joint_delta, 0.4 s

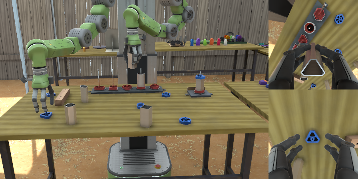R joints 26 31 26 37 142 115 -62, 579 -444 54, 0 0 -100, -100 3 0, 70, tips 18 -44 147, 18 41 147, -18 42 147, -18 -41 147. L joints -50 -50 95 72 71 -161 -24, 281 -35 186, 1 0 -100, 82 57 1, 8, tips 19 12 145, 18 -13 145, -18 -26 146, -18 26 146. Torso joints 783. Base. Camera 1680 -54 478, -95 2 -31, 2 100 -2

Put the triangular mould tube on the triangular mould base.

R498503494499504493506495t500504500i500499500m500498500r500501500 L399505472517490516553492t499481491i501528485m501530487r501470487 T497 B500500500
